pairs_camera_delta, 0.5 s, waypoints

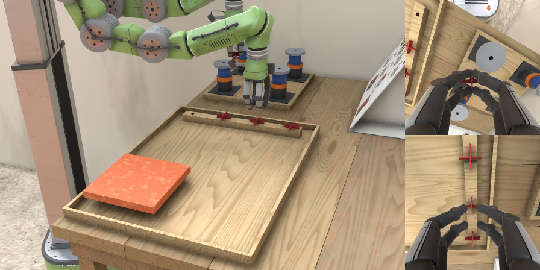R 168 -94 1516, 5 89 46, 41 -44 80, 17, tips 19 -16 147, 18 17 147, -18 16 147, -18 -16 146. L 113 -289 1717, 5 89 46, -1 -46 89, 0, tips 19 5 146, 18 -9 146, -18 -7 146, -18 7 146. Base. Camera 1515, -5 -89 -46

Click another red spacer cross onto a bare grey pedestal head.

R: position x=+0 y=+42 z=+22 rotation rx=+0.0 ry=+0.0 rz=+0.1 grip=-10 thumb thumb_x=+0 thumb_y=+6 thumb_z=+0 index index_x=+0 index_y=-6 index_z=+0 middle middle_x=+0 middle_y=-6 middle_z=+0 ring ring_x=+0 ring_y=+5 ring_z=+0 | L: position x=+0 y=+0 z=+0 thumb thumb_x=+0 thumb_y=-7 thumb_z=-4 index index_x=+0 index_y=+13 index_z=-6 middle middle_x=+0 middle_y=+12 middle_z=-5 ring ring_x=+0 ring_y=-11 ring_z=-5 | base forward=+0 left=+0 turn_left=+0.0
